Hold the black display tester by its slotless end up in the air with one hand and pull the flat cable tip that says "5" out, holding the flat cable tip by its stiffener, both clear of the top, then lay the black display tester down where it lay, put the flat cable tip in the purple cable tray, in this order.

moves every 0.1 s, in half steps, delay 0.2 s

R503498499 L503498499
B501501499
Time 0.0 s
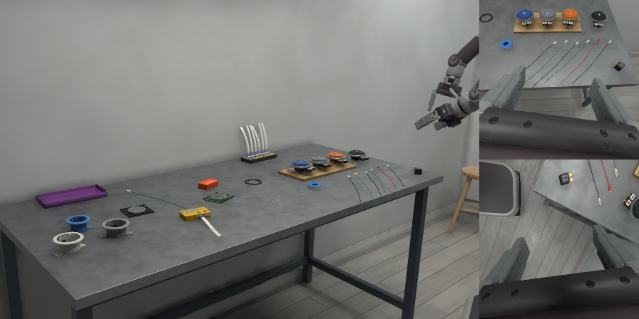C516 R726597798474595484405478524094e783497777 L672592693451558565585513551094e734500665

B502505497
B505510495
B508515492
B510520489
B513525486
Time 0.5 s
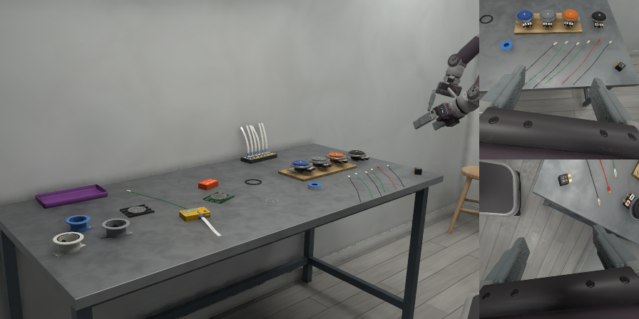C516 R724597797473595484406478525094e780497775 L668591693452558566586513550094e730500664

B515529483
B517533481
B520537479
B522541476
R498500499 L498500499 B524545474
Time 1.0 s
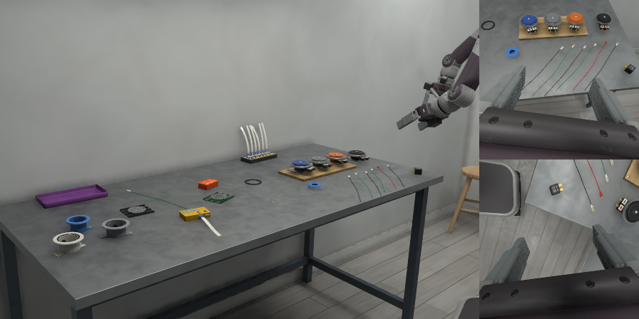C516 R714597792473595486408478531094e769497766 L652591692457558569589513544094e711500659

B526549473
B528552471
B529554469
B531557467
B532559466
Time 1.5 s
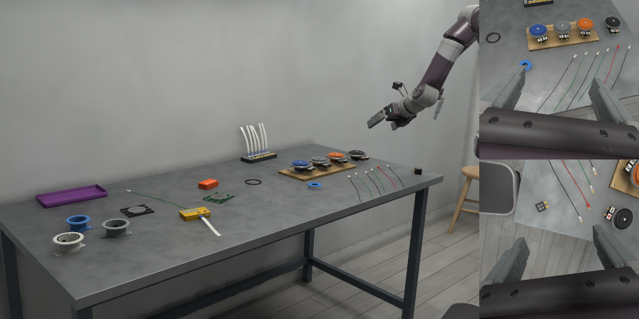C516 R699597786471595489411478540094e753497756 L627592692464558573592513536094e687499654

B533561465
B534563464
B535564463
B535564463
B536565463
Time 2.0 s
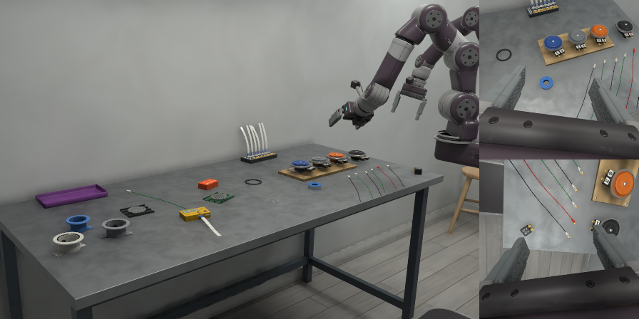C516 R675597779470595493418478553094e722497741 L590592697475558577597513522094e640499651

B536565463
B535564463
B535564463
B534563464
B533561465
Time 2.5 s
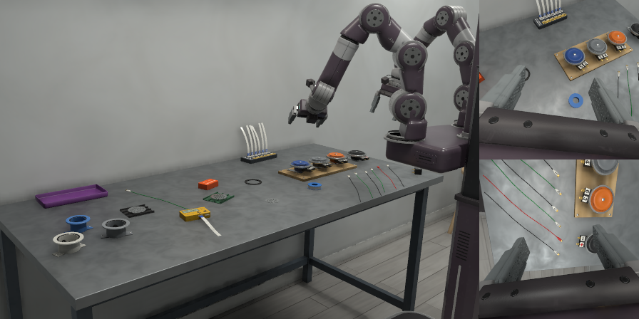C516 R651597776469595497426478564094e693497732 L556592707486558580599513508094e599499654

B532559466
B531557467
B530555469
B528552470
B526549472
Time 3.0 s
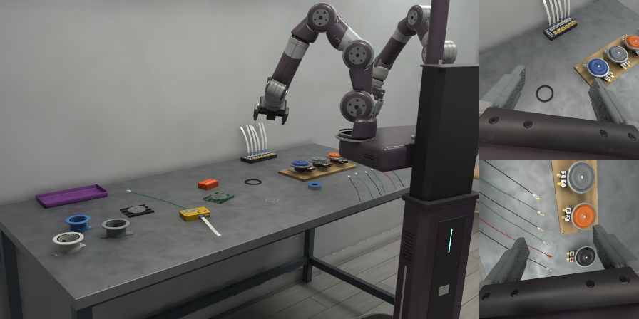C516 R629598777469595501435478573094e665497727 L526592720496558581599513495094e562499662

B524546474
B522542476
B520538478
B518534481
B516529484
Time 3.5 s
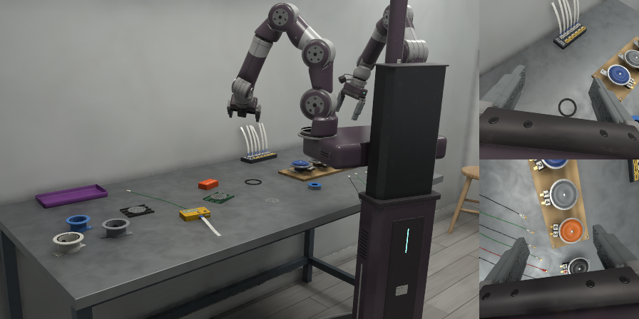C516 R613598779470595504442478579094e644497726 L505592732504558581598513486094e535499671

B513525486
B510520488
B508515491
B506511494
hold
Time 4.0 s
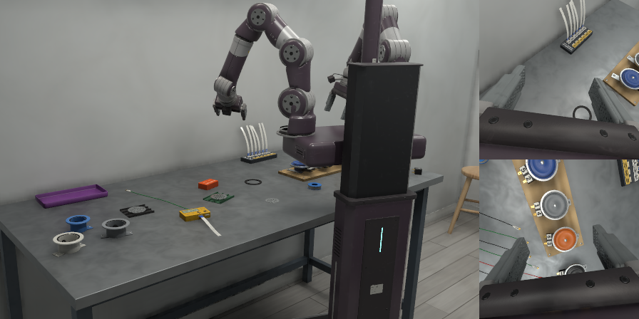C516 R605598780470595506446478581094e634497726 L495592739508558581597513481094e523499676

hold
hold
R498500499499502502500 L507502504500502500500
R487500500498506506500 L506508514498504499500
R476502503497510510500 L507516525496506501500
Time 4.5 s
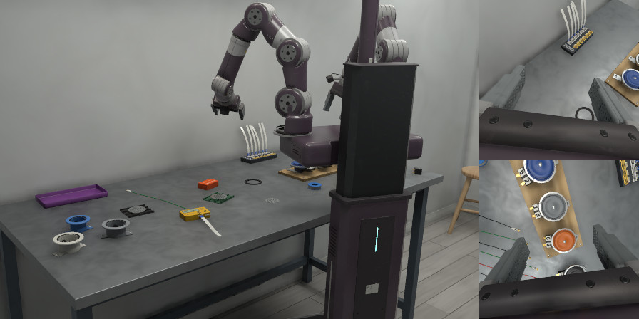C516 R604598781469595506447478582094e632497726 L494592740509558581597513480094e520500678

R467502504494514513500 L513522533493510502500
R458504506493518517500 L520530544493514502500
R451504508492520518500 L522536555492516500500
R447506508491522520500 L523544560491518501500
R447504508491524522500 L524548562491518501500
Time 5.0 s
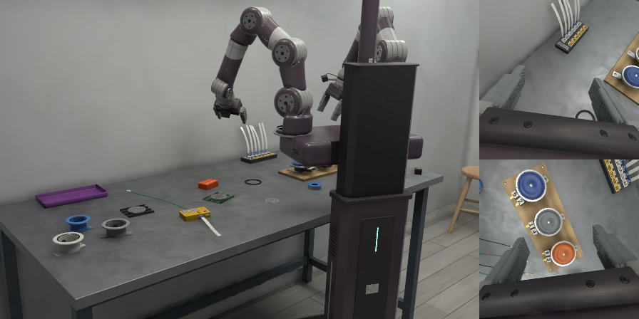C516 R594599782459591505462478590094e630499730 L497599751518563575594511469094e516504687

R445504508492524525500 L524548562491518501500
R445504508492524525500 L524548562489518501500
R447504508491524522500 L524550562491518501500
R447504508491524522500 L525552560491518501500
R447504508493524523500 L523554560491516501500
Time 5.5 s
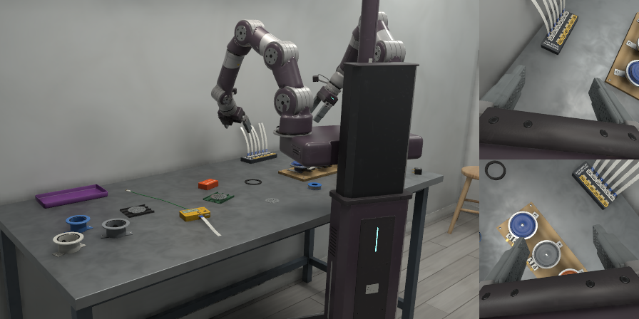C516 R580601785444582508485480597094e627503733 L503612768529570566588508453094e512513700

R446502510493524523500 L521554559491516501500
R447502508490524524500 L522556557491516501500
R447502508490524524500 L521556555493516502500
R449504509493524523500 L521554553493516502500
R451504510493522521500 L518550550493514502500
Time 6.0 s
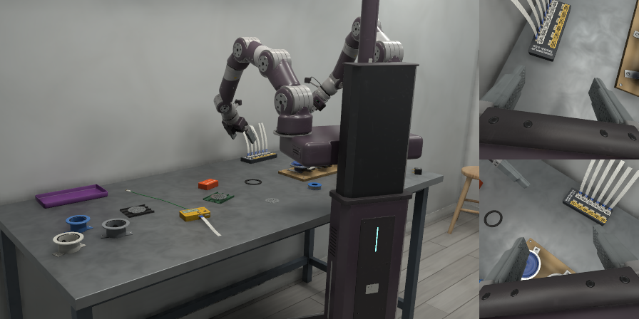C516 R564602788430569516513490599094e621509737 L509629786539576552578503437094e510531720

R458502508494520519500 L515542540496510501500
R467500506495516515500 L511534531496508501500
R476498503496512511500 L510522522497506501500
R485498502498508508500 L506514514499504502500
hold
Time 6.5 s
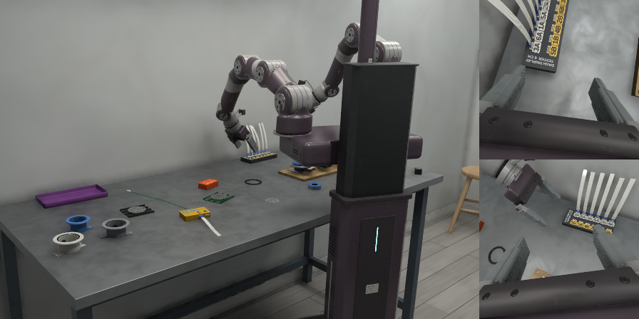C516 R553603791424559525530499595094e616514738 L512640797544579543571500429094e511546729

L502500501
hold
hold
hold
hold
L501496498
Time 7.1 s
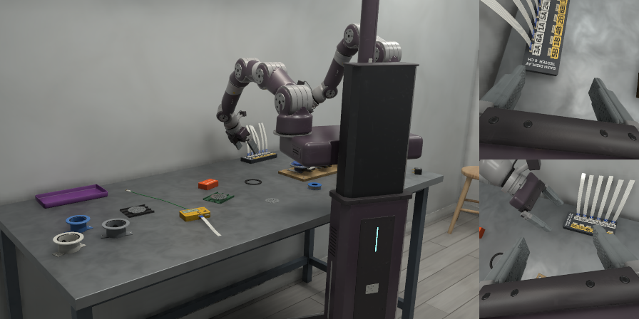C516 R552604791423558526532500595094e615514738 L512641798543579543570500429094e512547730

R501496496
L503496497
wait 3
L500502506
L500510515
L500520525
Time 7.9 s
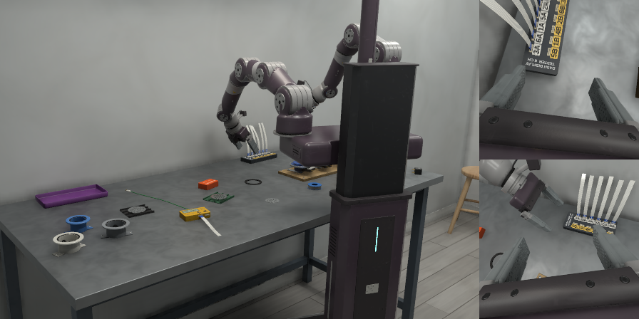C516 R552603790423558526532500595094e615514738 L513641798543579543570500429094e512547730

L502526534500502500500
L503530537
L504534535
L508532528
L509530519
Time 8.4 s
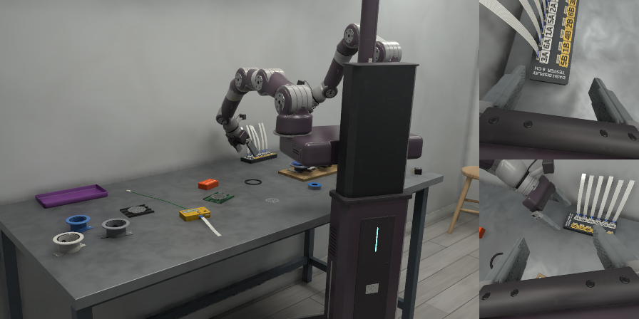C516 R552603791423558526532500595094e615514738 L512648806544579542570500428094e513561734

L509524511
L508518507
L505512504
L503506499
hold
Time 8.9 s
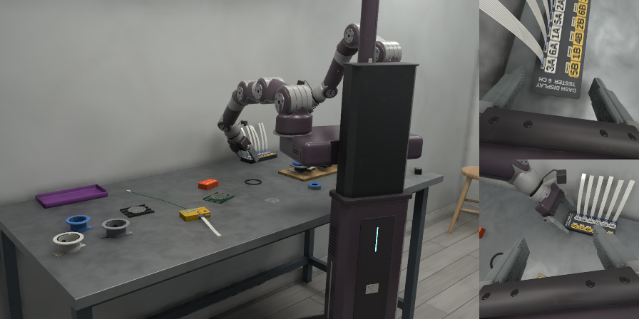C516 R552603790423558526532500595094e615514738 L514655811544579543570500428094e514571735

hold
L501498498500500500460
L503498499500500500460
L503498499500500500460
L503498497500500500460
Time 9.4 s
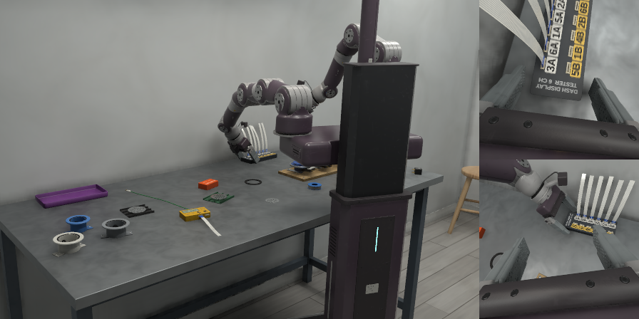C516 R552603790423558526532500595094e615514738 L514656811544579543570500428069e514571735

L501498496500500500490
L501498496500500500490
L501498498500500500490
hold
L503494499
L503488497
L504472493
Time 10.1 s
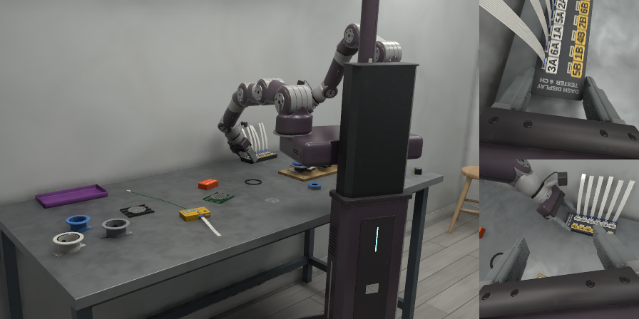C516 R552603790423558526532500595094e615514738 L514656811544579543570500428069e514571735

L508452488
R503498497 L511436478501500498500
L517428466499498497500
L525430455498492493500
L533440443493486487500
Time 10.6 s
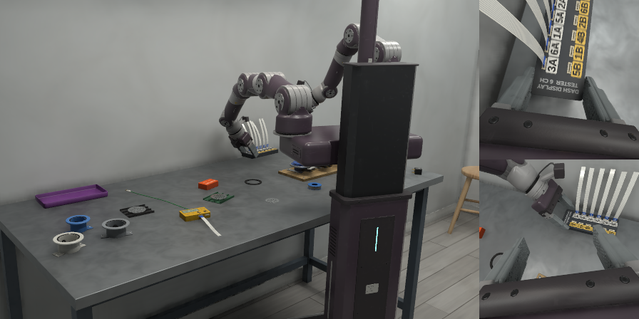C516 R552603791423558526532500595094e615514738 L516646807543579543571500429069e515554734

R498500499 L538452432490480484500
R491504501 L542462427489476482500
R482510505 L542466425488474479500
R472518508 L543466423486472479500
R465522510 L542466425488472479500
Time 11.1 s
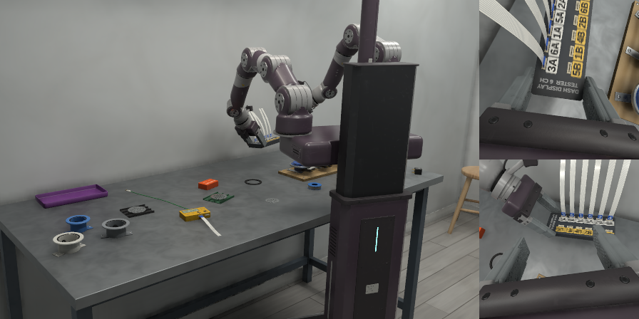C516 R550604791423558526532500595094e614516739 L525633791544577546582487444069e519532725

R463522511 L542468427488474479500
R470518509 L536474438489478482500
R479512506 L526480456493484487500
R489506503 L517488474496492492500
L508494488
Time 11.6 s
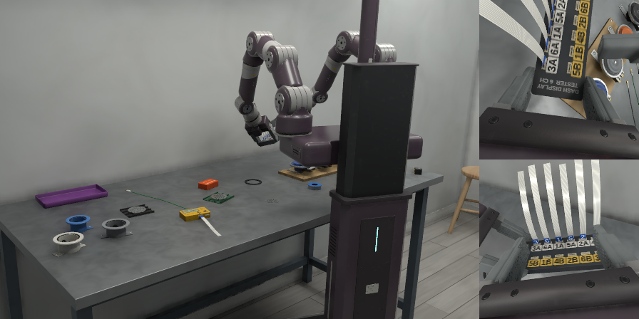C516 R542610794423559525531500595094e609521742 L535626774545574549589468466069e522522718

R501500498
hold
hold
hold
hold
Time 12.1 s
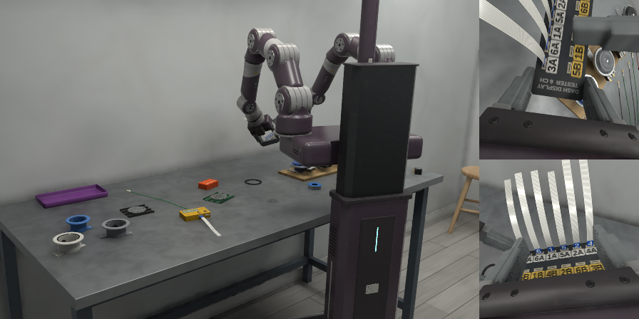C516 R540611795423558526532500595094e607523743 L537625771546574549589465470069e523520716

hold
hold
R500502500500500500460
R498506499500500500460
R496512501501500503460
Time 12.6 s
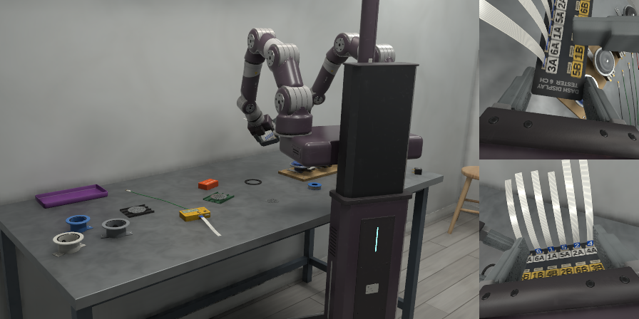C516 R540611795423559526532500595092e607523743 L537625771546574549589465470069e523520716

R496518501501500503460
R495520503500500500462
R496520501
R496514501
R498508499
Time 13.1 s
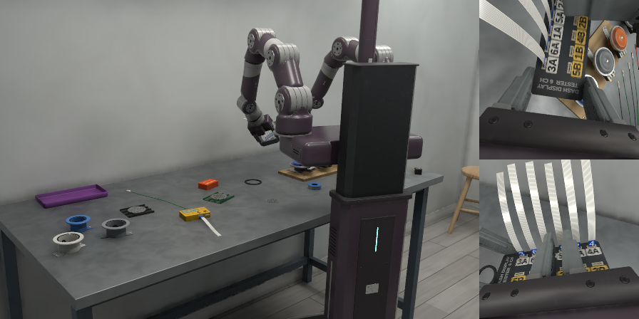C516 R538616795423558526532500595014e605528745 L537625771546574549589465470069e523520716

R500502500
hold
L503496499
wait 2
R501500498499502502500
R498502499
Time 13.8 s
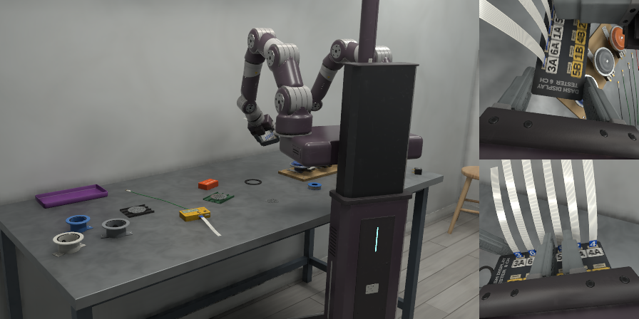C516 R537618796423558526532500595014e605529745 L537625771546574549589465470069e523520716

R496504499
R496506501
R496506501
R496506499
R498508499
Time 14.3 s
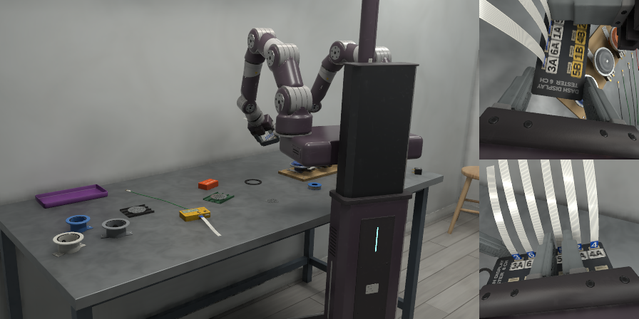C516 R536620796423558526532501595014e604531746 L537625771546574549589465470069e523520716

R501508498
R501506498
R503506499
R503504497
hold
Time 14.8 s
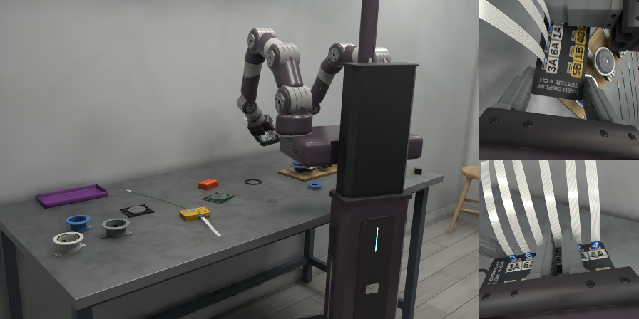C516 R536622796423558526532501595014e603533747 L537625771546574549589465470069e523520716

hold
hold
hold
R501498498500500500495
hold
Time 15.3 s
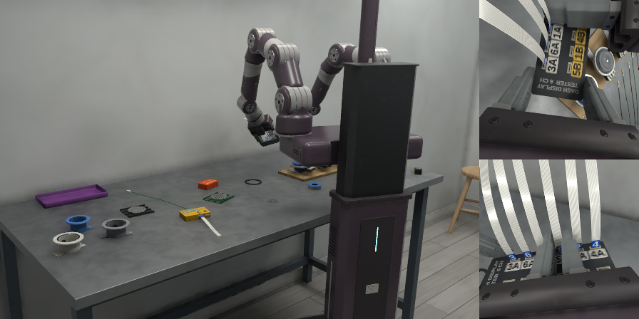C516 R536622796423558526533501595014e603533747 L537625771546574549589465470069e523520716

R501498498500500500497 L501496498504500499500
hold
R503498499500500500497
R503496499502498501497
R500494500503498503497
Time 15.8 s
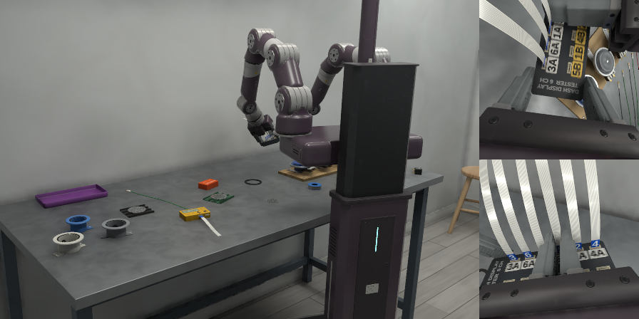C516 R536622796423558526533501595010e603533747 L537625771546574549589465470069e523520716

R497492501503500503497
R497490501504500501497
R500490500502500501497
R500490500501500503497
R500490500503500505497
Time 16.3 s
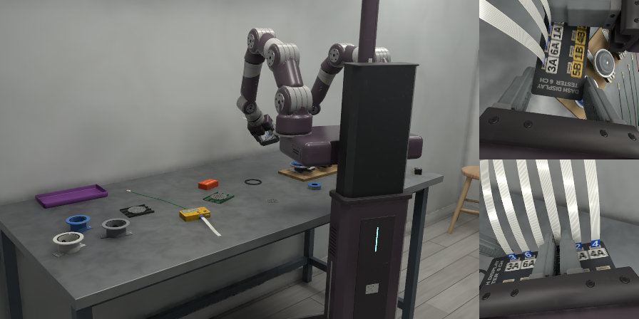C516 R535621797422556527532499595010e603533746 L537624771546573551589465470069e523520715

hold
R500490500
R498488499
R499492497502500501500
L502496501500500500500
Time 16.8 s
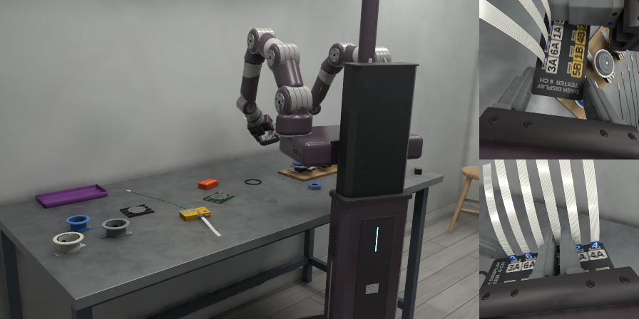C516 R535619797420554527532499595010e604532746 L537625771546573550589465470069e523520716

R503500499502500501497
R503498499
hold
hold
hold
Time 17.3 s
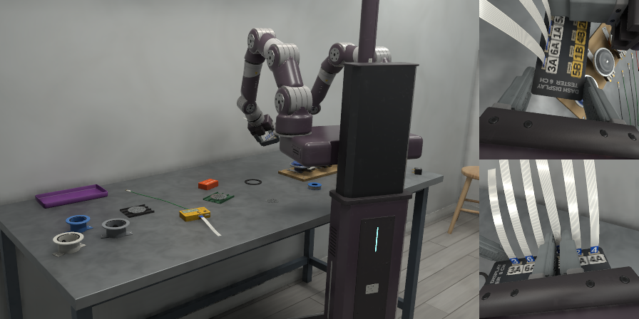C516 R535619797420554528532498595010e604532746 L537625771546574549589465470069e523520716

hold
hold
hold
hold
hold
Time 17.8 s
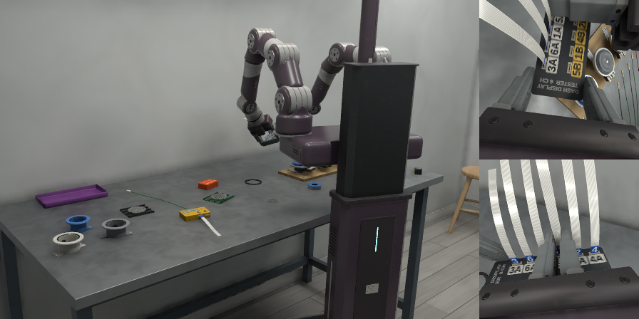C516 R535619797420554528532498595010e604532746 L537625771546574549589465470069e523520716

hold
hold
hold
hold
hold
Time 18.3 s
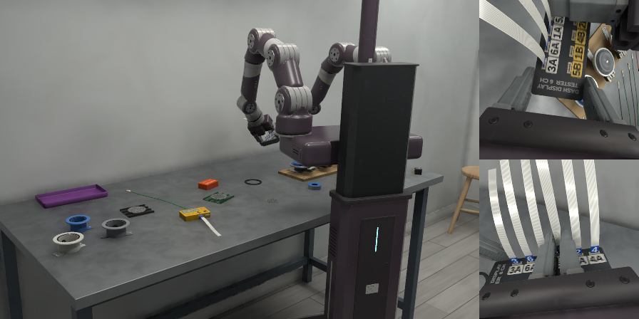C516 R535619797420554528532498595010e604532746 L537625771546574549589465470069e523520716

hold
R501494498
R503488497 L500498500
R510480495 L494502511503504503500
R521470492 L485506527505510506500
R540464487 L474512550509518511500
R552462481 L463520570512522514500
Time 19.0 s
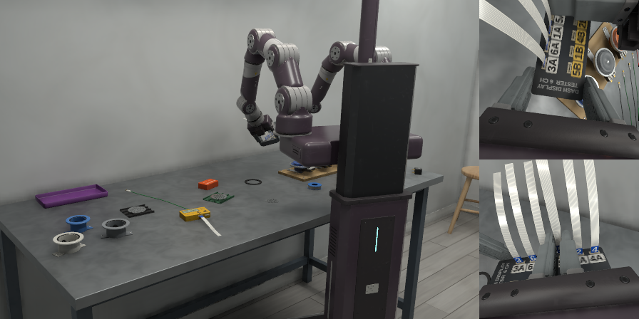C516 R536616796420554528532498595010e605528744 L536625773546574549588466468069e522522718

R555470479 L458524579514526517500
R547478483 L455524584515528519500
R526488489 L452526586515526519500
R510496495498498499500 L453526584515526517500
L456530579515524517500
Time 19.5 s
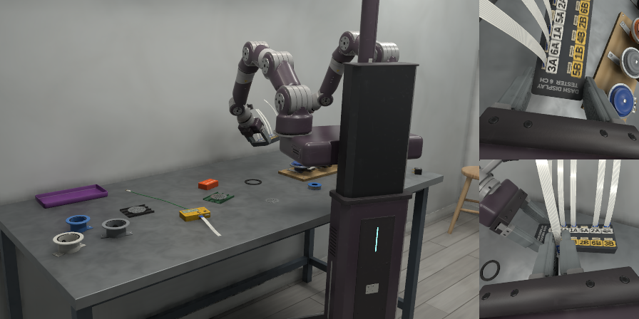C516 R548608792420554528532498595010e613520741 L525632793546577544581483444069e517538728

L462536568514520515500
R501498496 L475550547510514509500
R501498496 L488560524506508506500
L497556510
L499546502
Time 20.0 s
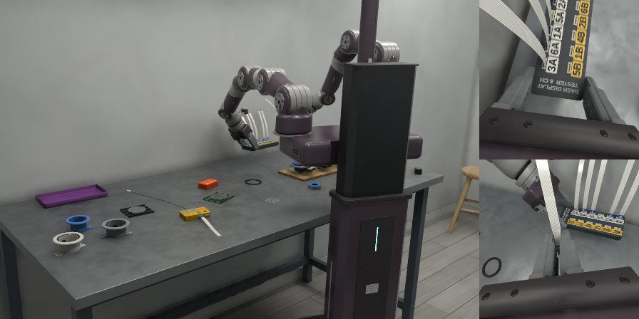C516 R549608792420554527531498595010e613520741 L515644810545579541570497428069e514562735

L501532498
L501520498
L503508499
L503504499
L503500499
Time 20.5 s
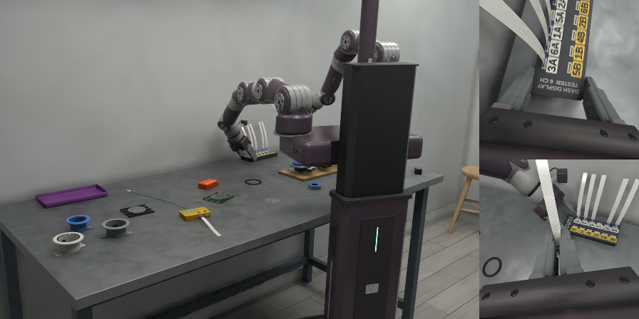C516 R549608792420554527531498595010e613520741 L514655811544579542569499428069e514571735

L501500498
hold
hold
hold
hold
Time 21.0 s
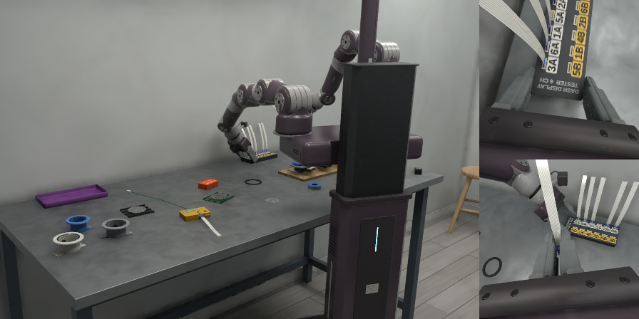C516 R549608792420554527531498595010e613520741 L514656811545579542569499428069e514572735

hold
L503496497
hold
L503498497
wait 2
L503498497500500500524
hold
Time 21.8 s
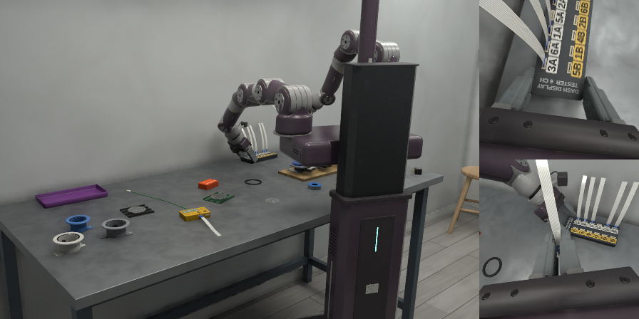C516 R549608792420554527531498595010e613520741 L514656811544579542570499428069e514571735

hold
hold
L499494496
L496488492
L492478487
